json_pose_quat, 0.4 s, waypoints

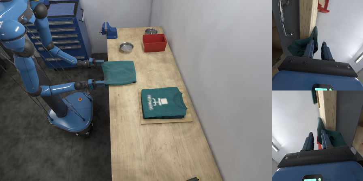R 472 -148 914, 100 -2 0, 0 0 -100, 29. L 474 118 914, 100 -3 0, 0 1 100, 28. Base. Camera 603 -1023 1991, 11 57 -81, 99 -15 3
{"right": {"position": [0.472, -0.148, 0.914], "rotation": [0.495, -0.495, 0.505, -0.505], "gripper": 0.029}, "left": {"position": [0.474, 0.118, 0.914], "rotation": [0.507, 0.506, 0.495, 0.491], "gripper": 0.028}, "base": [0.000, 0.000, 0.000]}

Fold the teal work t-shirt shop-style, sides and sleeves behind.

{"right": {"position": [0.460, -0.151, 0.914], "rotation": [0.495, -0.494, 0.505, -0.506]}, "left": {"position": [0.464, 0.122, 0.914]}}
